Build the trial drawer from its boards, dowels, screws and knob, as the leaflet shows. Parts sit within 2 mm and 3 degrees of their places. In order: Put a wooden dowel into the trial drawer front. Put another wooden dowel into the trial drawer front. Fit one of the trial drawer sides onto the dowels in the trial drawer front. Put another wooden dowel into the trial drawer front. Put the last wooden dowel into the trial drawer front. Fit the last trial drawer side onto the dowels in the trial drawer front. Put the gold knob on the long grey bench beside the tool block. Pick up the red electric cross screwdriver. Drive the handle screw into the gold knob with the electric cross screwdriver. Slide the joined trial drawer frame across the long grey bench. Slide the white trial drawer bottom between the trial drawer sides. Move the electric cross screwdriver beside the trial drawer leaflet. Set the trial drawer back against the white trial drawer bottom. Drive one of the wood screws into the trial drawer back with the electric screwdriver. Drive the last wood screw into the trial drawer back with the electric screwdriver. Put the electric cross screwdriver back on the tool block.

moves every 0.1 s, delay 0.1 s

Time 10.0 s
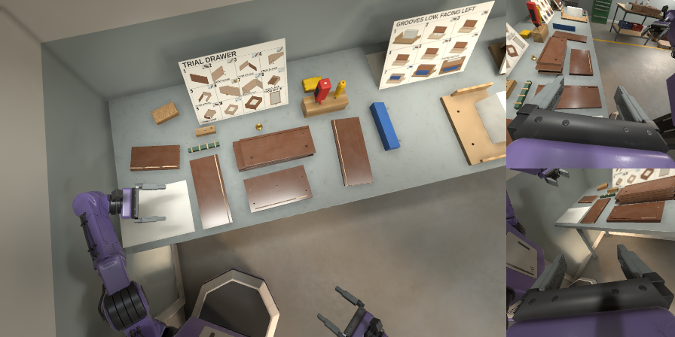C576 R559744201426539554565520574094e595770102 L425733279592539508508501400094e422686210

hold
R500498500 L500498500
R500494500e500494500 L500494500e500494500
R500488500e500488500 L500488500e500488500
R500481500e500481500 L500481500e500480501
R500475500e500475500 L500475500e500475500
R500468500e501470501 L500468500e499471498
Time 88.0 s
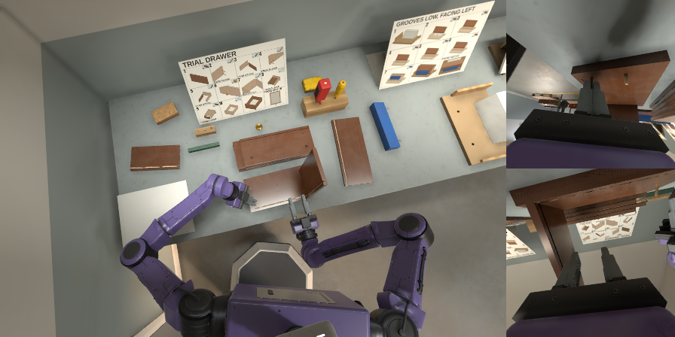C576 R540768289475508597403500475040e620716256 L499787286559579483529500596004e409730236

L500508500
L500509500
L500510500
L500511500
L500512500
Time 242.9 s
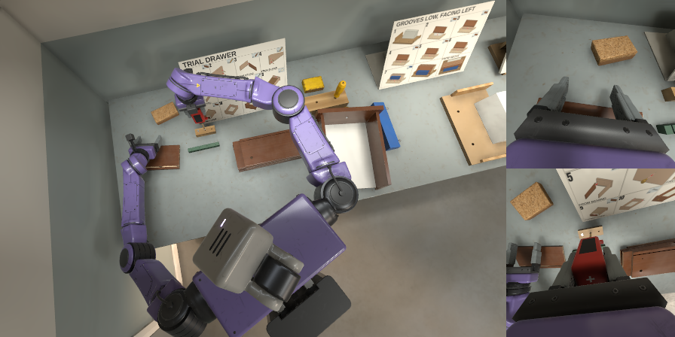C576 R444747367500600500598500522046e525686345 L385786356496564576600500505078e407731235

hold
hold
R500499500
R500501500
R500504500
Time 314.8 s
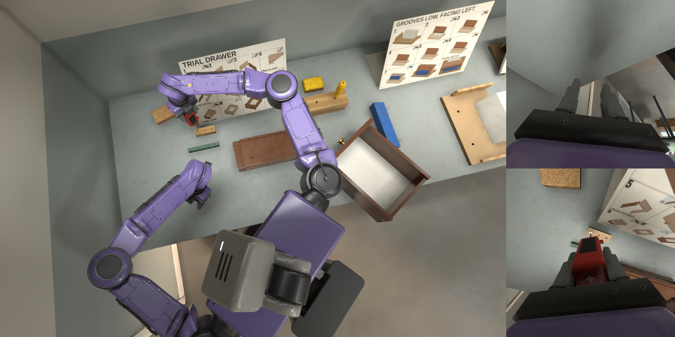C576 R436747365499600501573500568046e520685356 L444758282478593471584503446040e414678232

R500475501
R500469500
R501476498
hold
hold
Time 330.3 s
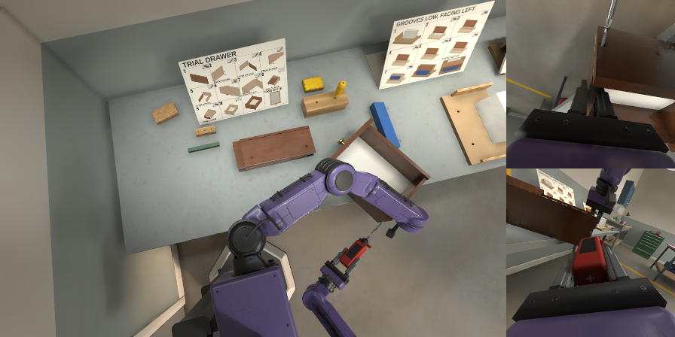C576 R595779236571499571561450439046e589726141 L641777281527593526430500571017e555687292

R505499504
R504499503
hold
R500499500
hold
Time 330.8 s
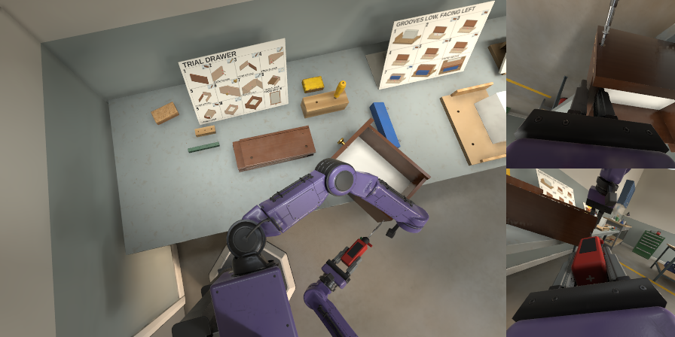C576 R596779237571499571561450439046e589726142 L641777281527593526430500571017e555688292

hold
hold
hold
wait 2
R503499502
R505499504
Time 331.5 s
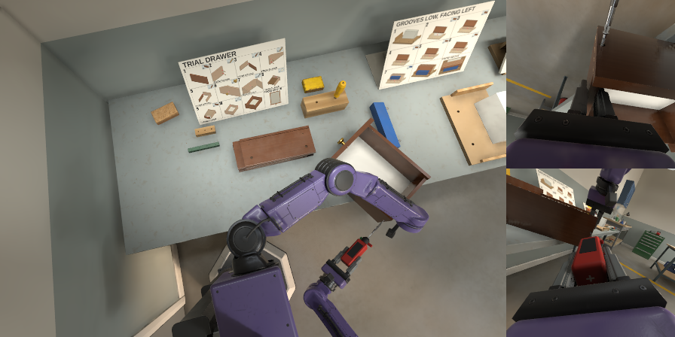C576 R596779237571499571561450439046e589726142 L641777281527593526430500571017e555687292

R506498505
R506498506
R506498506
R506498506
hold
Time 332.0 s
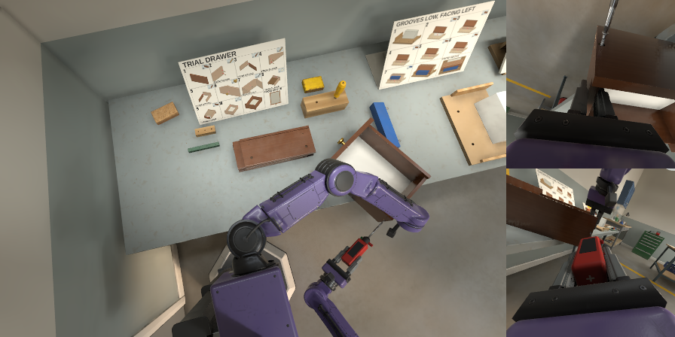C576 R596779238571499571561450438046e589726142 L641777282527593527429500571017e556688292

R506498505
R506499506
R506499506
R506499506
R506498505
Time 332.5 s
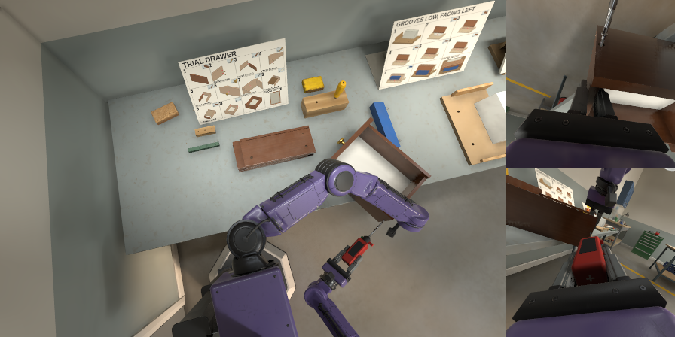C576 R597779238571499570560450438046e589726143 L641777282527592527429500571017e556688292

R506498505
R506498505
R506498506
hold
R506498506
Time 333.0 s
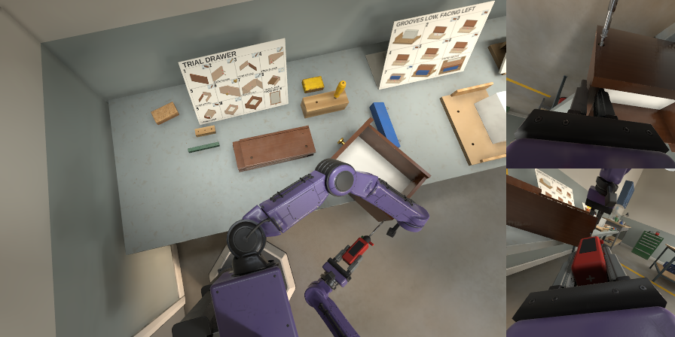C576 R597779239571499570560450438046e589726143 L641777282527592527429500571017e556688292

hold
R506499506
hold
R506498506
R506498506
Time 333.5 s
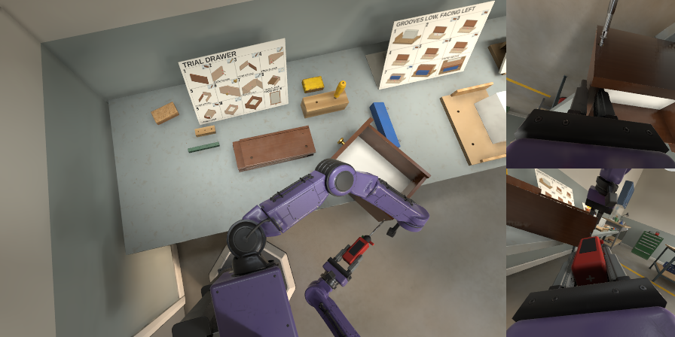C576 R597779239571499570560450438046e589726143 L641777282527592527429500571017e556688292

hold
hold
R506498506
R507498506
hold
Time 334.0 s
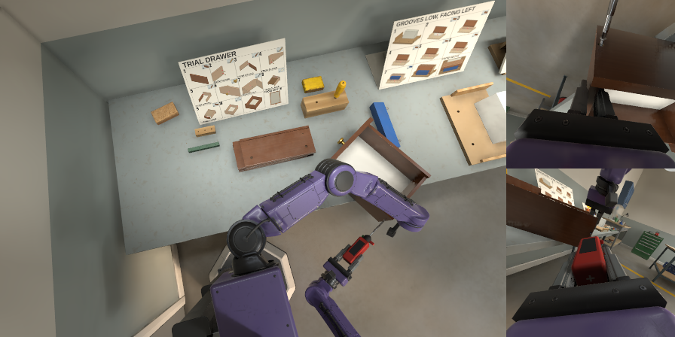C576 R598779239571499570560450438046e589726144 L641777282527592527429500571017e556688292

hold
hold
hold
R506498506
hold
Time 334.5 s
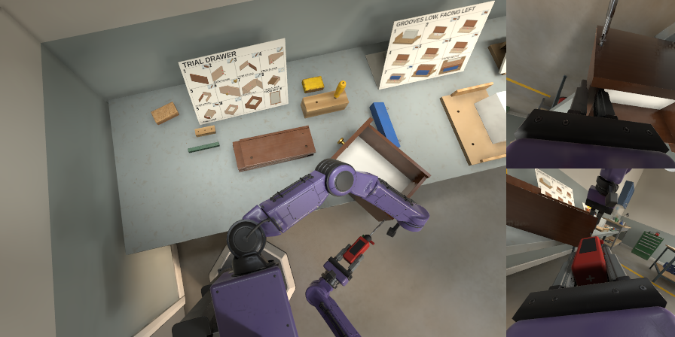C576 R598779240571499570560450438046e589726144 L641777283527592527429500570017e556688292

R506498506
hold
hold
hold
hold
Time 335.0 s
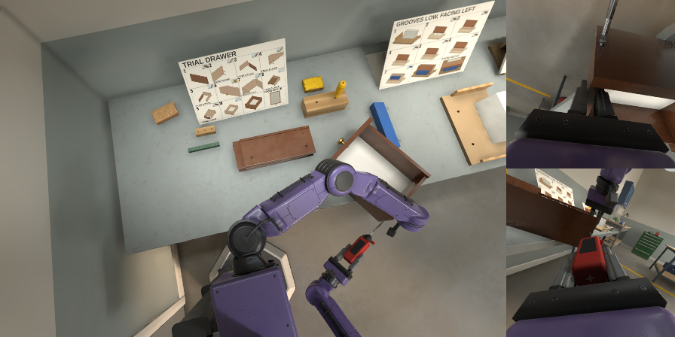C576 R598779240571499570560449438046e589726144 L641777283527592527429500571017e556688292

R506498505
R507498506
hold
hold
hold
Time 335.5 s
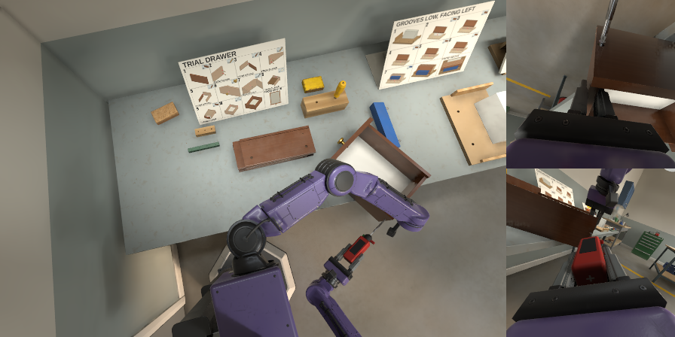C576 R598779240571499570560449438046e589726144 L641777283527592527429500571017e556688292

hold
R507498506
hold
hold
hold
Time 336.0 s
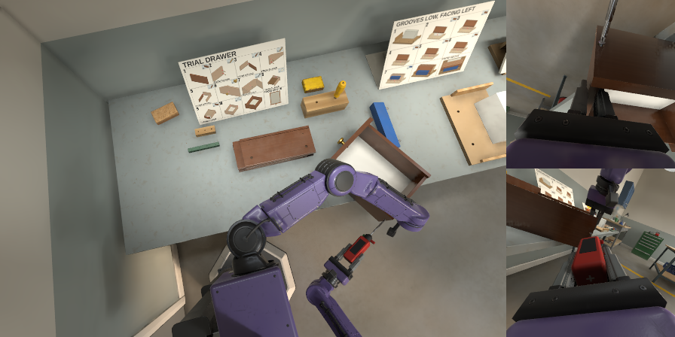C576 R598779240571499570560449438046e589726144 L641777283527592527429500570017e556688292

hold
R507498506
hold
hold
hold
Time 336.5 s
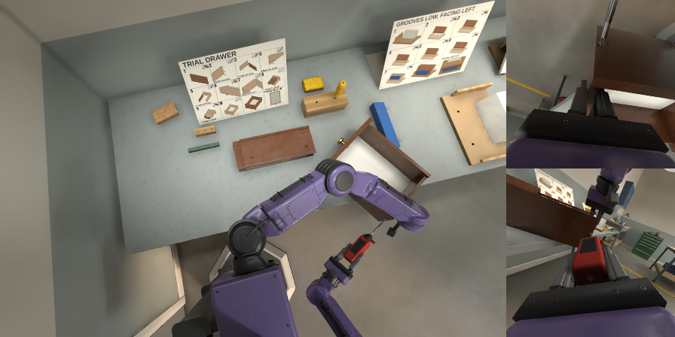C576 R599779240571499570560449438046e589726144 L641777283527592527429500570017e556688292

hold
R507498506
hold
hold
hold
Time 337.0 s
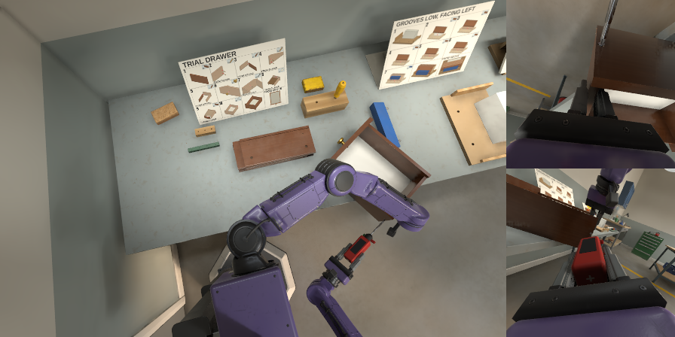C576 R599779241571499570560449438046e589726144 L642777283527592527429500570017e556688292

hold
R507498506
hold
hold
hold
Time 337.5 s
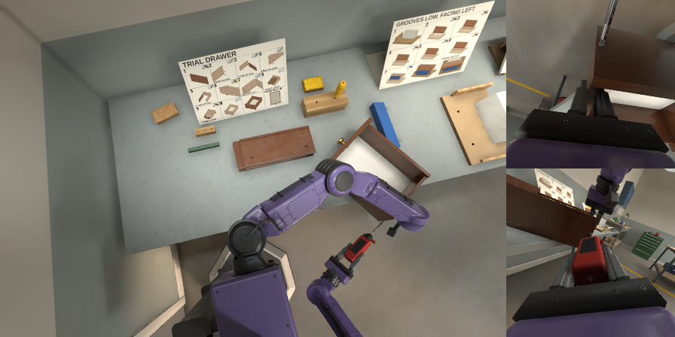C576 R599779241571499570560449438046e589726144 L642777283527592527429500570017e556688292

hold
hold
R506498506
hold
R506498506
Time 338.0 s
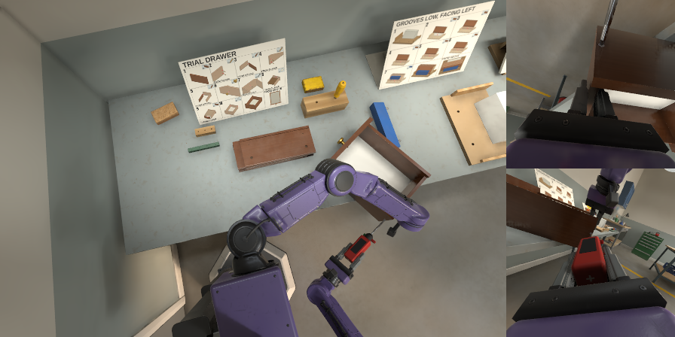C576 R599779241571499570560449438046e589726144 L642777283527592527429500570017e556688292

hold
hold
hold
hold
hold
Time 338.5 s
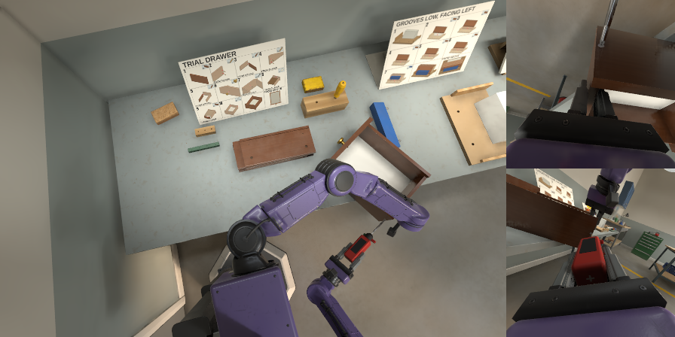C576 R599779241571499570560449438046e589726145 L642777283527592527429500570017e556688292

R507498506
hold
hold
R506498505
hold
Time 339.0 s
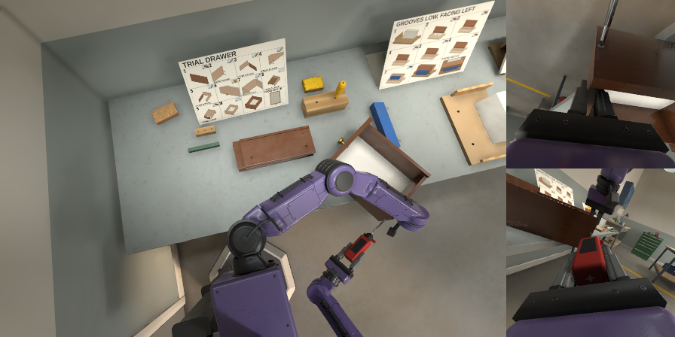C576 R599779241571499570560449438046e589726145 L642777283527592527429500570017e556688292

R507498506
hold
hold
R506498506
hold
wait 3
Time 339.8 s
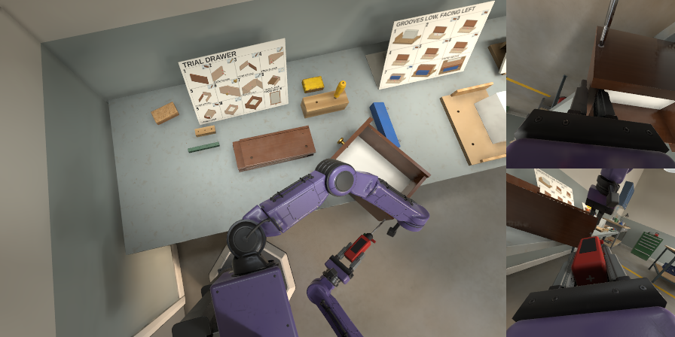C576 R599779241571498570560449438046e588726145 L642777283527592527429500570017e556688292

hold
hold
R507498506
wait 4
R503498502
R499498498
R491497490
R486495481501501502500
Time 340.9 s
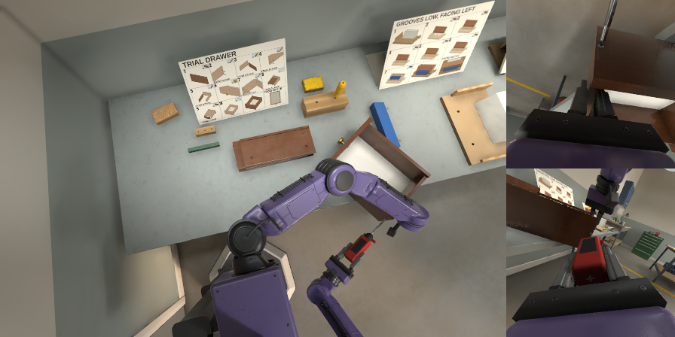C576 R599779241571499570560450438046e589726145 L641777283527592527429500571017e556688292

R495483473502504508500
R511469468504507516500 L499500499500500500527
R529456467505511522500
R538449466507514525500
R543445466507516526500 L500499500
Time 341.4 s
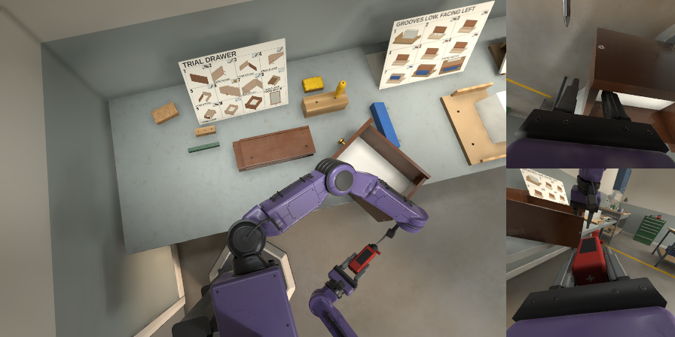C576 R602770230575510565563462432046e593720135 L641777281527593526430500571044e555687292

R544443466508517525500e509460452 L499498500
R544442466508518525500 L497492498
R543442466509519524500 L495485496
R543442466509521523500 L492475493
R542443466509522522500 L489468492
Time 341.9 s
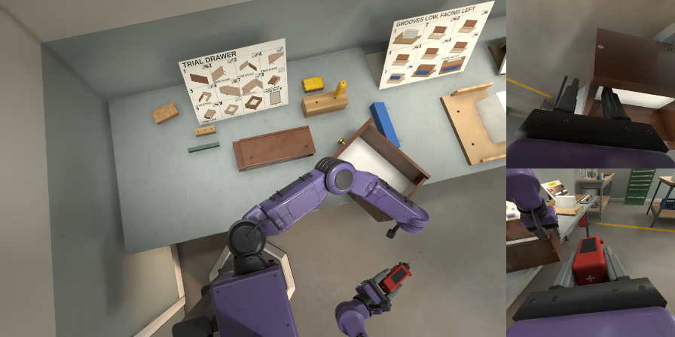C576 R619749217581533548553490416046e598703117 L640774281527592526430500571044e555686292

R542443466509523521500 L484463493
R542443466508523520500 L480461495
R542442465508524519500 L474462498
R542442465508525518500 L470463501
R541442465508526517500 L468465503
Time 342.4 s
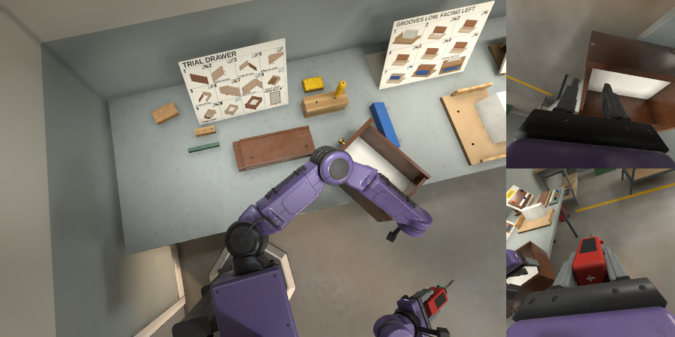C576 R636727204580553527524511404046e597691107 L633760278528592527430501571044e550676297

R540442466507527516500 L468466504
R539443467506527514500 L470469504
R537445469506526513500 L474473504
R532453473505523510500 L478478503
R525462478504519507500 L483482502
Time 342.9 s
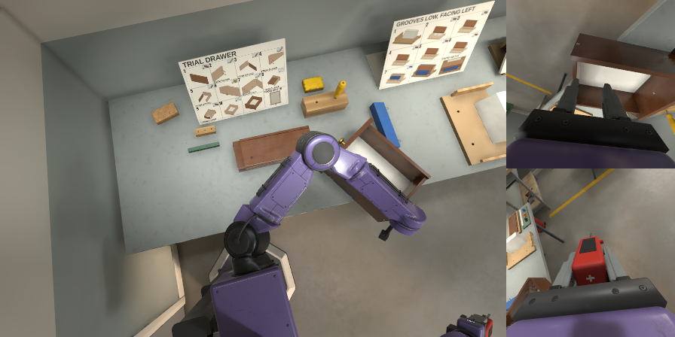C576 R653706191572569504485521403046e596679107 L622748279528592526430501571044e540667304

R515476486502512504500 L489488501
hold
R502494497
hold
hold
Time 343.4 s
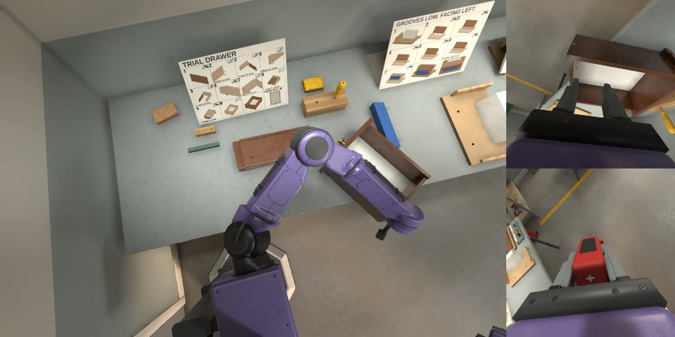C576 R658698187568573496471522407046e596673110 L618744280527592526430500571044e536665306

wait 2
L499500500
B501500504
B504500510
B507500519
B510500527
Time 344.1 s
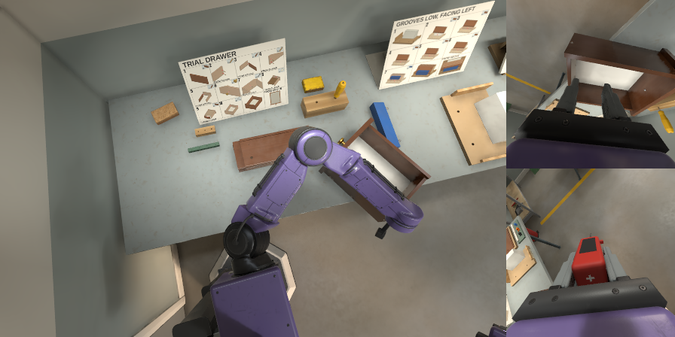C576 R659698189569573497473522406046e598673111 L617744282527592527429500570044e535665307

R501500503 L500501502 B512500536
R500499503 L499500502 B515501543
B517501550
B520501555
R499499501 L499500501 B522501561
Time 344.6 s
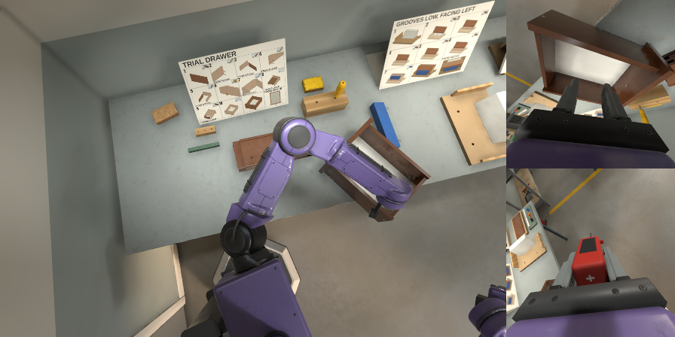C576 R663698216568573507486522403046e613673128 L609744301523592531419500559044e525665313

B524502568
R500499502 B525502574
L499500502 B527502577
R498498502 L498500502 B529502579
B530502584
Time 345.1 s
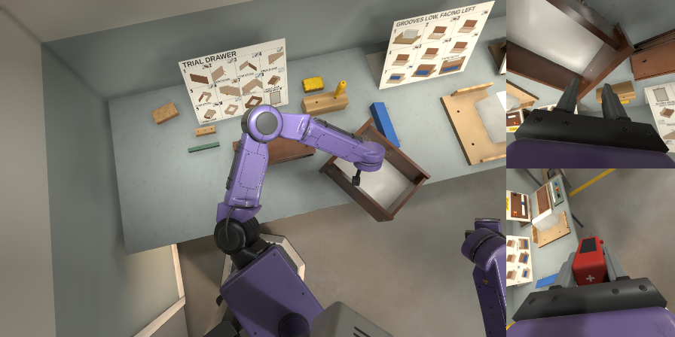C576 R662698262564573524511522403046e634673163 L588744331514593535407500537044e505665321

R499499500 B531503587
B531503589
B531503589
B531503588
B532503588
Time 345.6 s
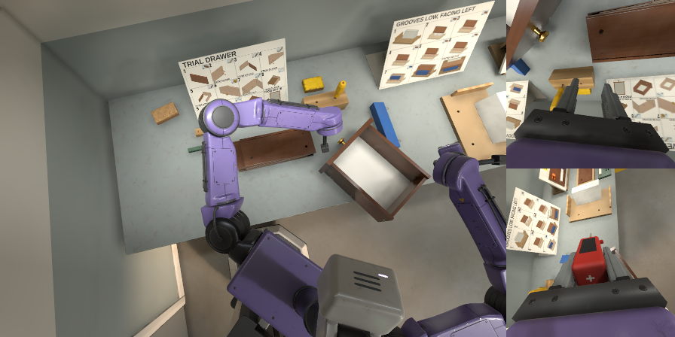C576 R645698316554573542540522411046e649673212 L554744359503593538400500507044e477665324

B531503586
B530503585
B529503582
B528502578
B527502573
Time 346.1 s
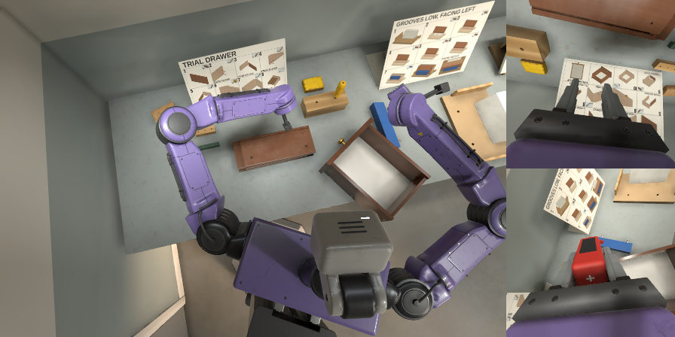C576 R613698362539573556565522427046e648673265 L513744375491593537403500476044e450665318

B525502570
B523502566
B520502560
R500498498 B518502553
L501499498 B516501546
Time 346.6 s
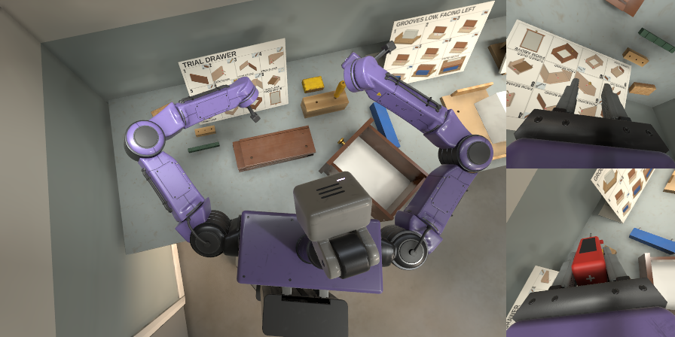C576 R580698389525573564580522444046e636673304 L480744378483593534411500454044e431665308

B514501538
R502499498 L502499499 B511501531
B508501525
R502498498 L501499499 B505501517
L501499499
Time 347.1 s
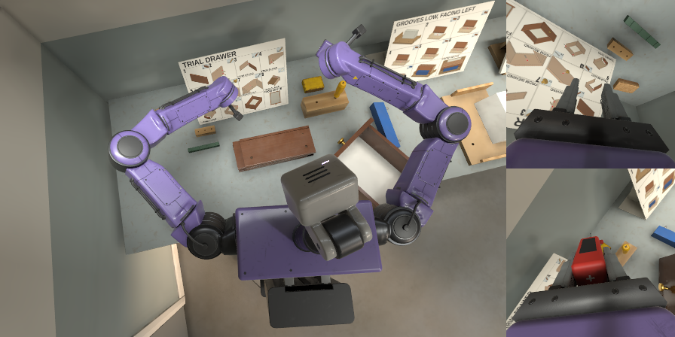C576 R562699399517573566586522454046e626673323 L464744377479593532417500445044e422665302

hold
R502498498
hold
hold
hold
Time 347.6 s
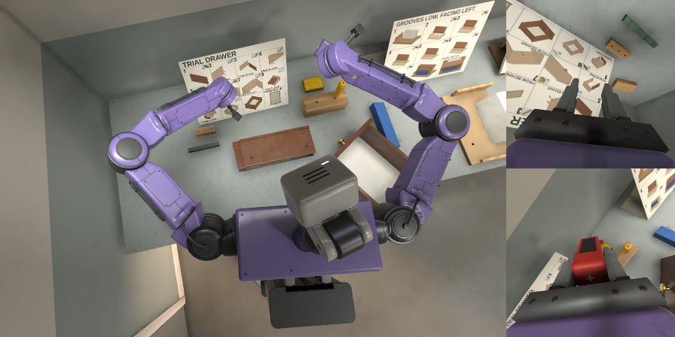C576 R562698399517573567586522455046e626673324 L463744377479592532417500444044e422665301

hold
hold
hold
R504512497495506504500 B500500500
R508526496489512509500
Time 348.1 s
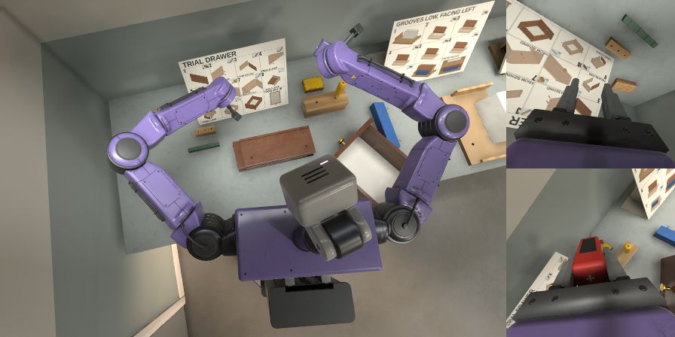C576 R561698399517573567586522455046e625673325 L463744377479593532417500444044e422665301

R512542494482519514500
R514550493479524517500
R514551492477528518500
R513548492476529518500
R510541493476530518500
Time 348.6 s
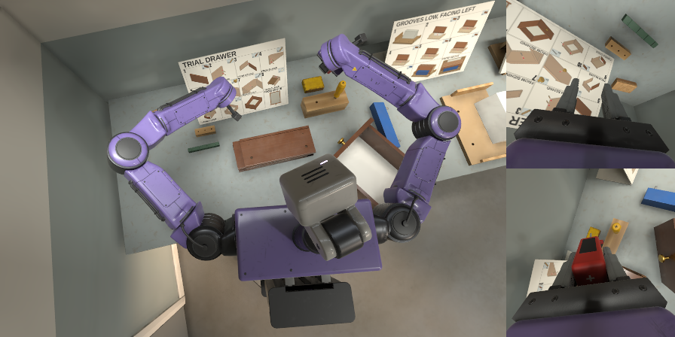C576 R566715397516590541565521427046e625679326 L463744377479593532417500444044e421665301

R506535495476530518500
R503530497477528516500
R501526499480525514500
R500526500486517510500
R500525500492510506500
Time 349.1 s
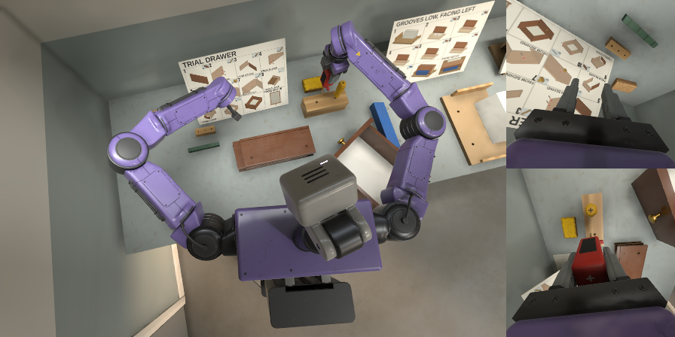C576 R568729396504600506530504405046e620686329 L463744377479593532417500444044e422665301

R500519499
hold
hold
hold
hold
R500499500
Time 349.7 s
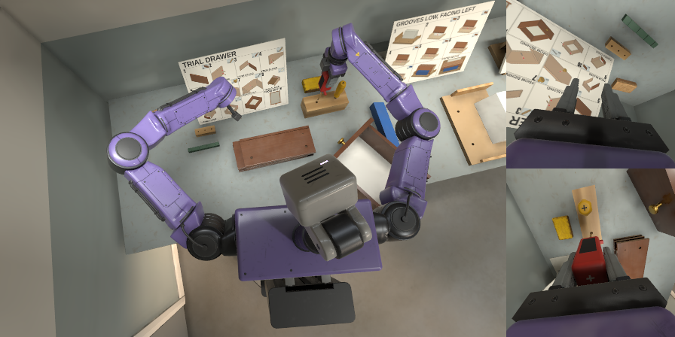C576 R568735396501600501524501403046e618690329 L463744377479593532417500444044e422665301

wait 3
R499501498
R498503498
R497506497
R498507498
R498508499
R500509499
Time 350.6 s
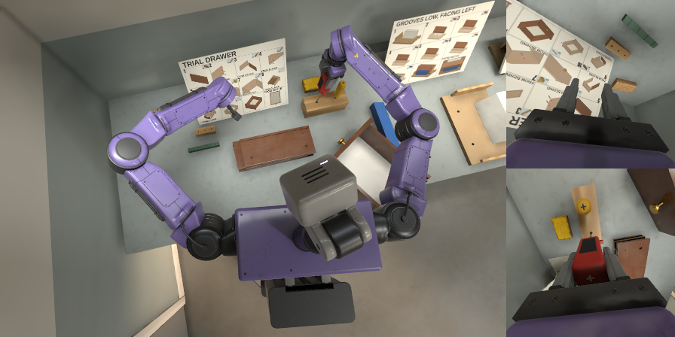C576 R567737395501600501524501403046e618691329 L463744377479593532417500444044e422665301

R500513499
R500517499
R500523499
R500526500
R500528500
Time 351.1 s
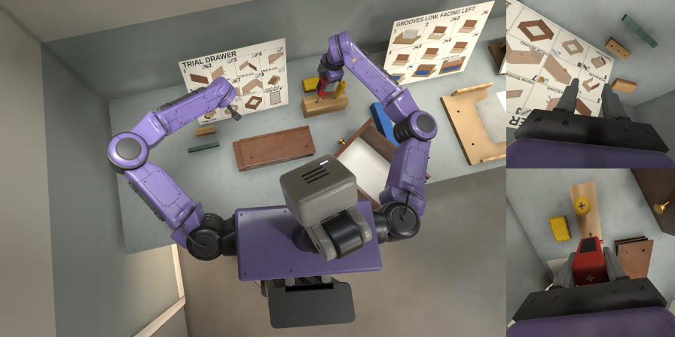C576 R567743395501600501524501403046e619694329 L463744377479593532417500444044e422665301

R500526500
R500521499
R500515499
R500509499
hold
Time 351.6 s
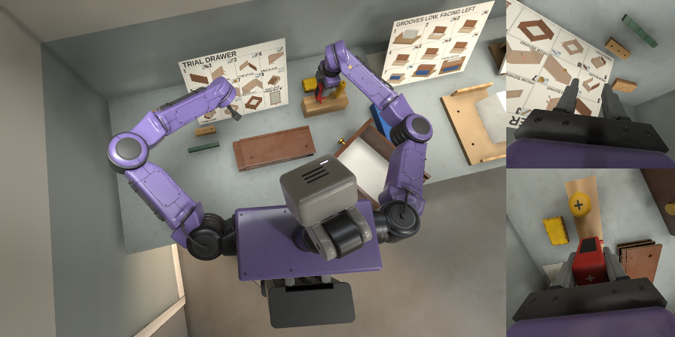C576 R567753395501600501524501403046e618699328 L463744377479593532417500444044e422665301

hold
hold
hold
R500499500
R500500500500500500520
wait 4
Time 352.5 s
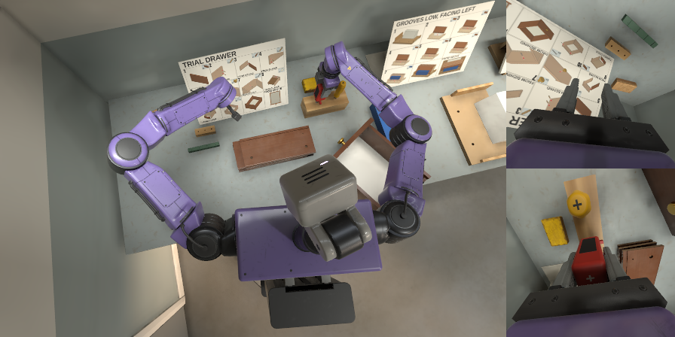C576 R567754395501600501524501403046e618700328 L463744377479592532417500444044e422665301

hold
hold
hold
hold
R500497500
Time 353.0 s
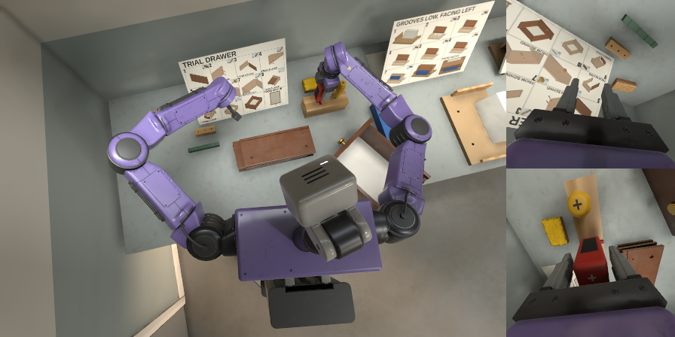C576 R567754395501600501524501403066e618700328 L463744377479593532417500444044e422665301

R500493500
R500481500e500494501
R500468500
R500455500
R500449498
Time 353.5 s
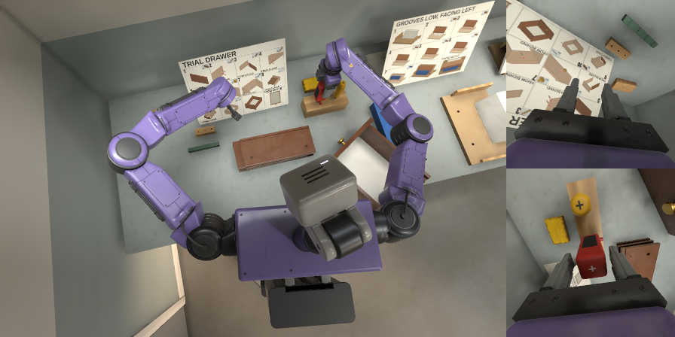C576 R567748396501600501524501403066e618698329 L463744377479593532417500444044e422665301

R501449489
R501454478
R502462466
R502469459
R503476459
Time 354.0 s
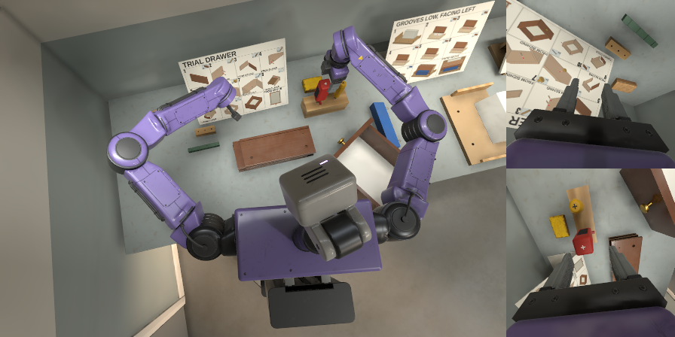C576 R568730389501600502524501403066e622689328 L463744377479593532417500444044e422665301

R502482465
R502489476
hold
hold
hold
